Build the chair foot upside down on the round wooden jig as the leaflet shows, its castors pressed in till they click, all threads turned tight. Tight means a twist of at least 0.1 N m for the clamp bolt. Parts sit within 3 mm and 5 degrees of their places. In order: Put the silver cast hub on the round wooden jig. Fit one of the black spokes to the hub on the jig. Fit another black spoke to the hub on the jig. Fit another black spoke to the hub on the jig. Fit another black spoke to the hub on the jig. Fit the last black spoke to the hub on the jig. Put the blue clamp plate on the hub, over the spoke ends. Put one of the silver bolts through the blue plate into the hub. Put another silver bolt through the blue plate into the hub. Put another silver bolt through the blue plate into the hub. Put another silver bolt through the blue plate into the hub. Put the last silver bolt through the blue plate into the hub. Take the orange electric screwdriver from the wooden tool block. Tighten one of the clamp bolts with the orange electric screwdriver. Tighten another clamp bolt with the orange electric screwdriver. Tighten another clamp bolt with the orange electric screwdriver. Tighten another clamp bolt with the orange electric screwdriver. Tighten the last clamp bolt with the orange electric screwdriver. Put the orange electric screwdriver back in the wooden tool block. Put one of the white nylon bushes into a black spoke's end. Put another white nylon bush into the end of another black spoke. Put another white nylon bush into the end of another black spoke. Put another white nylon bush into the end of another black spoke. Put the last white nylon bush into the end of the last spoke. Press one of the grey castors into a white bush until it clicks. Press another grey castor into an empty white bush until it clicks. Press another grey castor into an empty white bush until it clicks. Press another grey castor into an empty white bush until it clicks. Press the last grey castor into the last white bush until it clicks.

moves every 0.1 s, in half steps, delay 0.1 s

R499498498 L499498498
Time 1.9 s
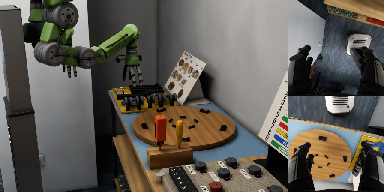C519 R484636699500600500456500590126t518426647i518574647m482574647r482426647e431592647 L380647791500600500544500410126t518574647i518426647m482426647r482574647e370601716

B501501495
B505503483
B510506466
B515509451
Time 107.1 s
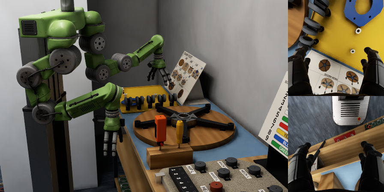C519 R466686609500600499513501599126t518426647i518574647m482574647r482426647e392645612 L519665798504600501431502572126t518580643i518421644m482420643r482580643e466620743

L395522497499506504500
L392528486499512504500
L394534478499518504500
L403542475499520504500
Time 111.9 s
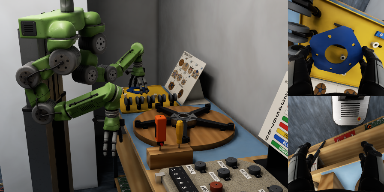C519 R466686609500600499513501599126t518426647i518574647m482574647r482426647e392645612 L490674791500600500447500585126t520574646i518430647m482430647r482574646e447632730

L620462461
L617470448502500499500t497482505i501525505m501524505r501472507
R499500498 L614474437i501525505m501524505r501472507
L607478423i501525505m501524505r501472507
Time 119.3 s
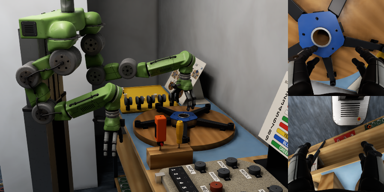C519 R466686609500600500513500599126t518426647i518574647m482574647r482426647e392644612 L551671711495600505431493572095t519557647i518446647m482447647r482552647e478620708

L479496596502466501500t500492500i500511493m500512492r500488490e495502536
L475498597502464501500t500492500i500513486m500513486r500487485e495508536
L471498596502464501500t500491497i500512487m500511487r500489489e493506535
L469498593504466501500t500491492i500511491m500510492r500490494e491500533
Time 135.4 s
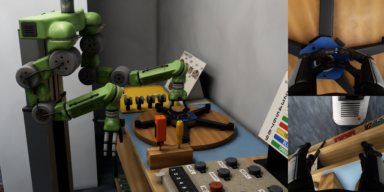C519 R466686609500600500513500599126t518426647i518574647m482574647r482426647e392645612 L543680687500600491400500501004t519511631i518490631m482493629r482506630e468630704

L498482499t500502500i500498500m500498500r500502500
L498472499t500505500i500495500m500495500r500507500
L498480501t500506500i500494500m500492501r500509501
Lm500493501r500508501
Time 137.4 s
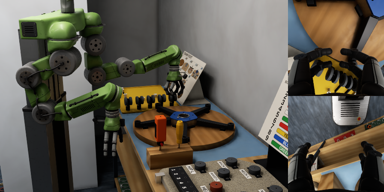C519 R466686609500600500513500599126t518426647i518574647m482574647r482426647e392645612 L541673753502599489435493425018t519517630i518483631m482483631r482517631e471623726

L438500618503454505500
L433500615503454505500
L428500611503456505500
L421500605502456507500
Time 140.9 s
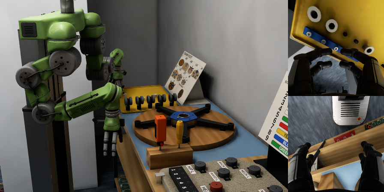C519 R466686609500600499513501599126t518426647i518574647m482574647r482426647e393645612 L446694836494600493570499429018t519517630i518483631m482483631r482517631e440629763

hold
hold
L501498498
hold
Lt500497501i500503500m500503500r500497500
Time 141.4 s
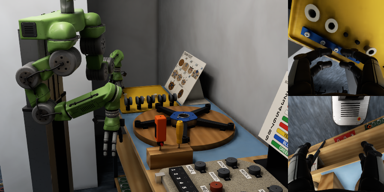C519 R466686609500600499513501599126t518426647i518574647m482574647r482426647e393645612 L446696836494600493570499428018t519517630i518483631m482483631r482517631e440630764

L500500500t500495501i500505500m500505500r500495500
L499502498i500505500m500505500r500495500
Lt500496500i500505500m500505500r500495500
Lt500496500i500505500m500505500r500495500
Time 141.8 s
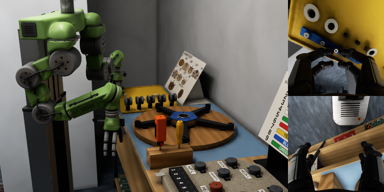C519 R466686609500600499513501599126t518426647i518574647m482574647r482426647e393645612 L446696836494600493570499428008t519512631i518488631m482488631r482512631e440630764

Li500505500m500505500r500495500
Lt500501500i500500499m500505500r500494500
Lt500500499i500502499m500501500r500499499
Lt500497497i500505497m500502497r500497497
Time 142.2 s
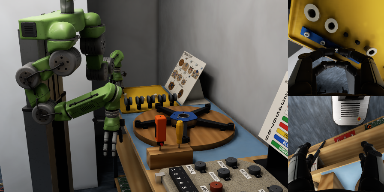C519 R466686609500600499513501599126t518426647i518574647m482574647r482426647e393645612 L446696836494600493570499428005t519511631i518490631m482493631r482507631e440630764

Lt500496497i500506497m500504496r500496496
hold
Lt500495498i500508497m500505498r500495498
Lt500494497i500508496r500494497
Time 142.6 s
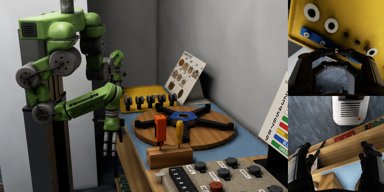C519 R466686609500600499513501599126t518426647i518574647m482574647r482426647e393645612 L446696836494600493570499428005t519511631i518490631m482493629r482506629e440630764

Lm500505498
hold
hold
L500494500
L500486500
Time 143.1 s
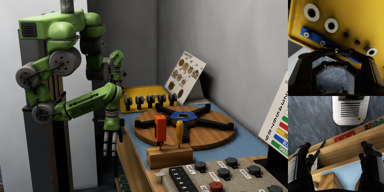C519 R466686609500600499513501599126t518426647i518574647m482574647r482426647e393645612 L446696836494600493570499428004t519511631i518490631m482493629r482505629e440630764

L501470498
L503456497
L516446496500502500500
L535444493500504500500
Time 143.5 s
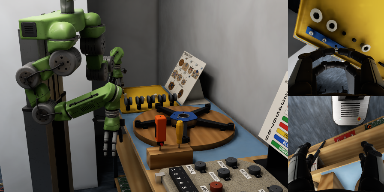C519 R466686609500600499513501599126t518426647i518574647m482574647r482426647e393645612 L447688836494600494569500428004t519511631i518490631m482493629r482505629e440626763

L563446488500506500500e527476499
L588450482498510499500e536478497
L608456474500512500500
L619464465500514500500e551486488
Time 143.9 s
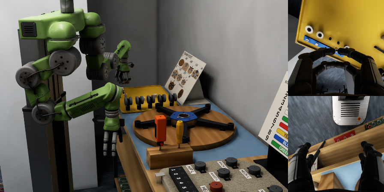C519 R466686609500600499513501599126t518426647i518574647m482574647r482426647e393645612 L462678833493600494565500424004t519511631i518490631m482493629r482505629e445622762

L621470455498516499500e552492485
L621472449499516498500e550488482
L616476444499514498500e549486478
L613482439500514500500
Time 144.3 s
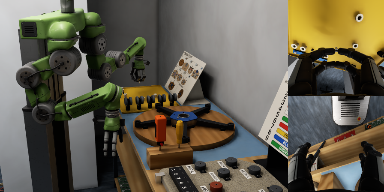C519 R466686609500600499513501599126t518426647i518574647m482574647r482426647e393645612 L488672823493600495556500417004t519511631i518490631m482493629r482505629e456619758

L609484429500514500500
L605486422499514498500e545498470
L600488417499516498500e542504467
L597490412499516498500e542498466
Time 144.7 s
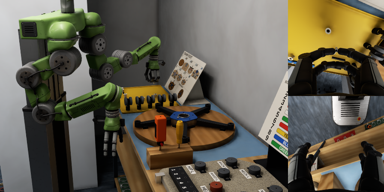C519 R466686609500600499513501599126t518426647i518574647m482574647r482426647e393645612 L514669805492600496545500411004t519511631i518490631m482493629r482505629e468618750

L592490408500514500500e539492463
L587494403500514500500e537494460
L581494397499516498500e534496457
L576496392499516498500
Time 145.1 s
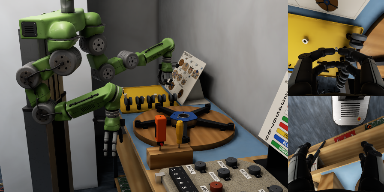C519 R466686609500600499513501599126t518426647i518574647m482574647r482426647e393645612 L531668787491600497537500407004t519511631i518490631m482493629r482505629e475617743

L571496388498514499500e531502454
L563498386498514499500e529508454
L556500382501516498500e523504450
L549500376501516498500e519500449
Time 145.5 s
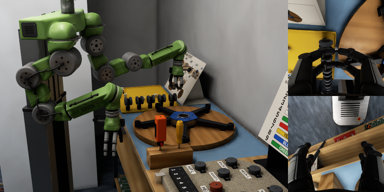C519 R466686609500600499513501599126t518426647i518574647m482574647r482426647e393645612 L546668762491600498526500403004t519511631i518490631m482493629r482505629e481617733

L541500374498514499500e518498449
L535502375498514499500e516500448
L528504371498516499500e512500447
L521506371498516499500e510502447
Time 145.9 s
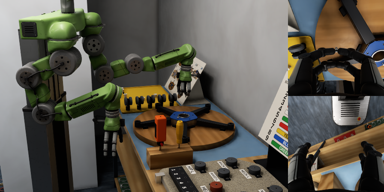C519 R466686609500600499513501599126t518426647i518574647m482574647r482426647e392645612 L554668735491600499515500401004t519511631i518490631m482493629r482505629e485617722

L514506369498514499500e506502446
L507506370500514500500e504502445
L500510374500514500500e500504446
L495512377498514499500e499504450
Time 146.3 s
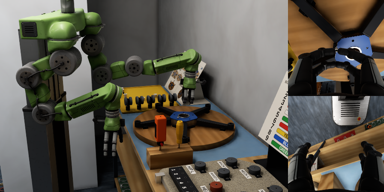C519 R466686609500600499513501599126t518426647i518574647m482574647r482426647e392645612 L557670707491600500503501400004t519511631i518490631m482493629r482505629e486617710

L489514392498512499500e495506457
L487516414498510499500e495508466
L488522441498508499500e496514476
L492526467e497516487
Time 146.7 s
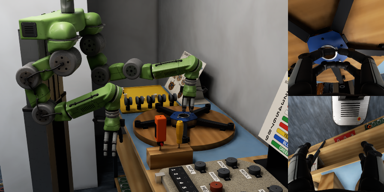C519 R466686609500600500513500599126t518426647i518574647m482574647r482426647e392645612 L555674685491600501495500400004t519511631i518490631m482493629r482505629e485619700

L495518486e499512496
hold
hold
hold
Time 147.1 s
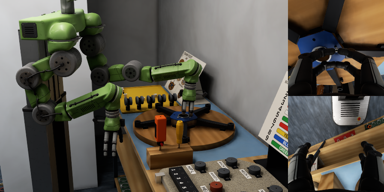C519 R466686609500600500513500599126t518426647i518574647m482574647r482426647e393645612 L554677682491600500494500400004t519511631i518490631m482493629r482505629e484621698

hold
hold
L497500503
hold
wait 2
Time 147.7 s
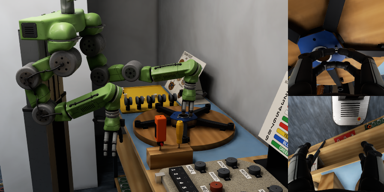C519 R466686609500600500513500599126t518426647i518574647m482574647r482426647e393645612 L554677683491600500494500400004t519511631i518490631m482493629r482505629e484621698

hold
L498500501
L499504502
L499506502
L498508499
L498508499
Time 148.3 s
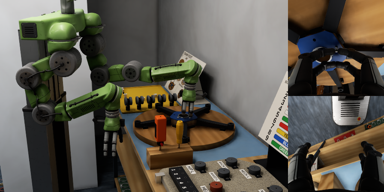C519 R466686609500600500513500599126t518426647i518574647m482574647r482426647e393645612 L554678683491600500494500400004t519511631i518490631m482493629r482505629e484622698

L498506499
L498506501
L498506501
hold
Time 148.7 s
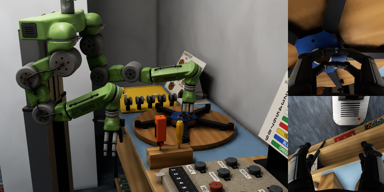C519 R466686609500600500513500599126t518426647i518574647m482574647r482426647e393645612 L554680683491600500494500400004t519511631i518490631m482493629r482505629e484623698

hold
Lt499496498i501507497m500504498r500496498
Lt500499499i500502499m500501499r500499499
L498498499t500501500i500499500m500499500r500501500
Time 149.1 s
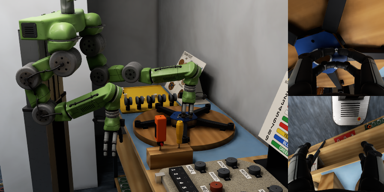C519 R466686609500600500513500599126t518426647i518574647m482574647r482426647e393645612 L554680683491600500494500400004t519511631i518490631m482493629r482506629e484623698

L498496499t500502500m500499500r500501500
L498484499t500503500i500497500m500498500r500502500
L498472501t500504500i500496500m500495500r500506500
L498478501t500505500i500494500m500492501r500509501
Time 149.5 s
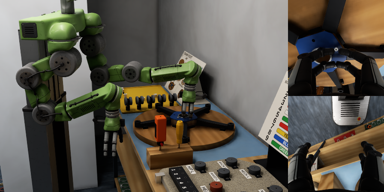C519 R466686609500600500513500599126t518426647i518574647m482574647r482426647e393645612 L554678683492600500494500400009t519513631i518488631m482491629r482508630e484622698

Lm500493501
hold
Li500499499m500498500r500502500
L499496504
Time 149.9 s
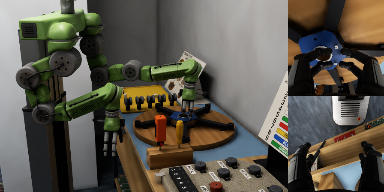C519 R466686609500600500513500599126t518426647i518574647m482574647r482426647e393645612 L554677683491600500494500400018t519517631i518483631m482484630r482516631e484621698

L495490519500498500500r500501500
L490484539500496500500
L484486562500492500500
L481488582500488500500
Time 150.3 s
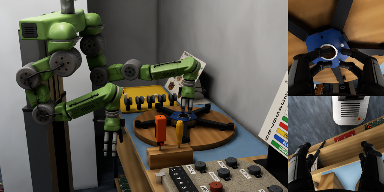C519 R466686609500600500513500599126t518426647i518574647m482574647r482426647e393645612 L553674689492600500496500400018t519518631i518483630m482484630r482517631e483620700

Re502498501 L474490601500486500500e477508540
L468492614502486501500e474510543
L462496620501486502500e472506544
L458498621499486502500e472504542
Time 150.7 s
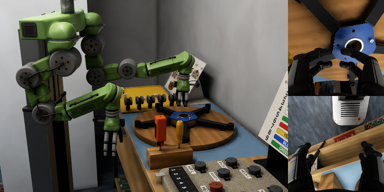C519 R466686609500600500513500599126t518426647i518574647m482574647r482426647e392645612 L547673715492600499508500400018t519518631i518483630m482484630r482517631e476622711

L455498618500484500500e471506540
L451500617502484501500e471510538
Re500500500 L447500616502486501500e476520537
L443498615502486501500e478516538
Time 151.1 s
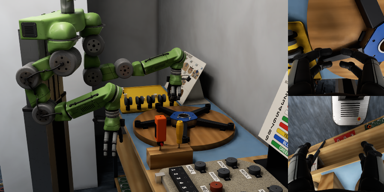C519 R466686609500600500513500599126t518426647i518574647m482574647r482426647e393645612 L538673737492600498518499402018t519518631i518483630m482484630r482517631e471623718

L440500612501484502500e478508536
L438498612501484502500e478504536
L434498609502486501500e478506536
Re500500500 L431498606502486501500e478508536
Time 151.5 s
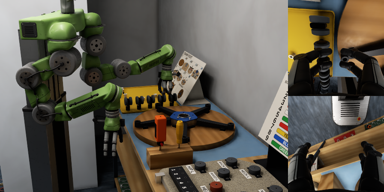C519 R466686609500600500513500599126t518426647i518574647m482574647r482426647e393645612 L526673762492600497529499404018t519518631i518483630m482484630r482517631e466625726

L425500604502486501500
L424500602502486501500
L420502599502484501500
L419502597502484501500
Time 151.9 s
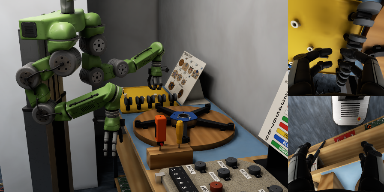C519 R466686609500600500513500599126t518426647i518574647m482574647r482426647e393645612 L511673785492600496539499408018t519518631i518483630m482484630r482517631e461626735

L415504596501486502500
L414504593502486501500
L413506589502486501500
L409508588504486501500
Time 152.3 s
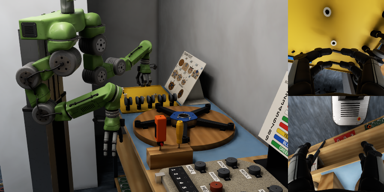C519 R466686609500600500513500599126t518426647i518574647m482574647r482426647e393645612 L493674806493600494549499413018t519518631i518483630m482483630r482517631e457627744

L407510585504486501500
L405512580502486501500
L403514578502486501500
L400518575504484501500
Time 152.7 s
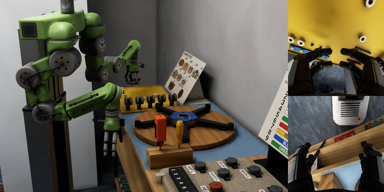C519 R466686609500600500513500599126t518426647i518574647m482574647r482426647e393645612 L473677824493600493558499419018t519518631i518483630m482483630r482517631e451627755

L401524569504484501500
Re500498500 L405528564502486501500e465512547
L416532552502488501500
L434536541504492501500
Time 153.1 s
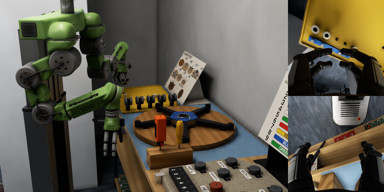C519 R466686609500600500513500599126t518426647i518574647m482574647r482426647e393645612 L452683839494600492567499426018t519518631i518483630m482483630r482517631e444627767

L459538524504494501500
L478536513
L493522504
hold
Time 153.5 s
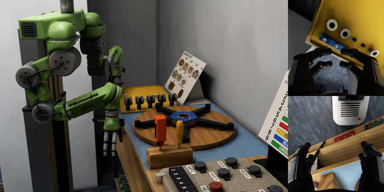C519 R466686609500600500513500599126t518426647i518574647m482574647r482426647e393645612 L444691844494600493570499428018t519518631i518483630m482483630r482517631e439629772

hold
hold
L501500498
L501506498
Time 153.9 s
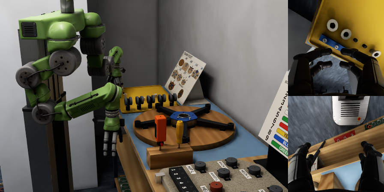C519 R466686609500600499513501599126t518426647i518574647m482574647r482426647e393645612 L444691845493600494570500428018t519518631i518483630m482483630r482517631e439630772

L501514496
L502518499
L501516498
L501510498
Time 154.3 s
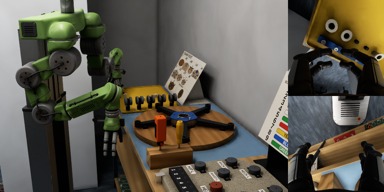C519 R466686609500600499513501599126t518426647i518574647m482574647r482426647e393645612 L444695845493600493570500428018t519518631i518483630m482483630r482517631e439631772

hold
hold
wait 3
L501498496
hold
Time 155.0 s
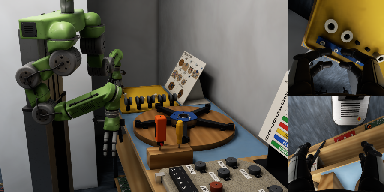C519 R466686609500600499513501599126t518426647i518574647m482574647r482426647e393645612 L444696845493600494570500428018t519518631i518483630m482483630r482517631e440631772

hold
hold
Lt500494499i500505500m500505500r500495500
L501500498
Lt500495500i500505500m500505500r500495500
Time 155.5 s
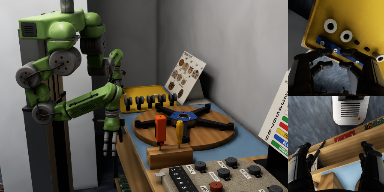C519 R466686609500600499513501599126t518426647i518574647m482574647r482426647e393645612 L444696844493600494570500428010t519513630i518487630m482487630r482514631e440632772

Lt500497500i500505500m500505500r500495500
L499498498t500497500i500505500m500505500r500495500
Lt500497500i500505500m500505500r500495500
Lt500501500i500500499m500505500r500495500
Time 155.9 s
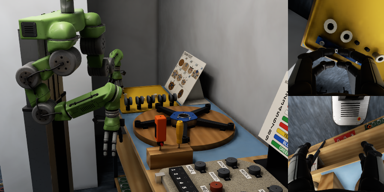C519 R466686609500600499513501599126t518426647i518574647m482574647r482426647e393645612 L444696844493600494570500428005t519511631i518490631m482492630r482509631e440632772

Lt500499499i500503498m500501499r500498499
Lt500497497i500506496m500504497r500496496
Lt500495497i500508496m500505496r500494495
hold
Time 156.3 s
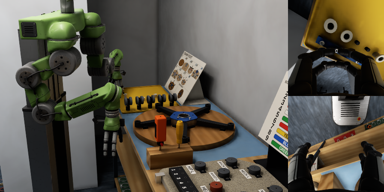C519 R466686609500600499513501599126t518426647i518574647m482574647r482426647e393645612 L444696844493600494570500428005t519511631i518490630m482494630r482506630e440632771

Lt500494497i500509496m500506497r500494497
hold
hold
hold
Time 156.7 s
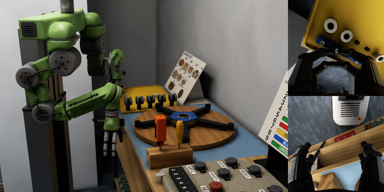C519 R466686609500600499513501599126t518426647i518574647m482574647r482426647e393645612 L444696844493600494570500428004t519511631i518491631m482494629r482506629e440632771

L501494498
L501486498
L501472498
L503458497
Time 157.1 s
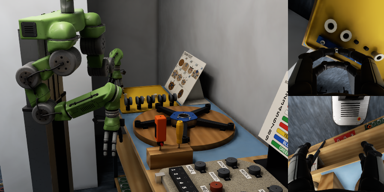C519 R466686609500600499513501599126t518426647i518574647m482574647r482426647e393645612 L444694844493600494570500428004t519511632i518491631m482494629r482506630e440631771

L514448495
L531444492500502500500
L558446484500506500500
L583452476500508500500
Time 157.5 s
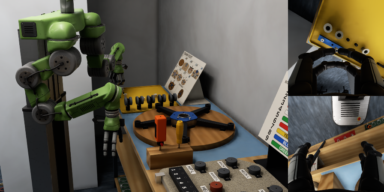C519 R466686609500600499513501599126t518426647i518574647m482574647r482426647e393645612 L449683843493600495569501428004t519511632i518491631m482494629r482506630e441627771

L603460469498510499500e545482487
L613462461498512499500e550484484
L615468454498512499500e551488478
Re500500500 L613474447500512500500e550486474
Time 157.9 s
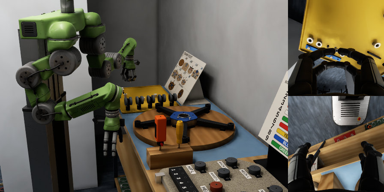C519 R466686609500600499513501599126t518426647i518574647m482574647r482426647e392645612 L471675836493600495563501422004t519511632i518491631m482494629r482506630e450623767

L611478440500512500500
L609482431499512498500
L606484426499514498500
L601486423498514499500
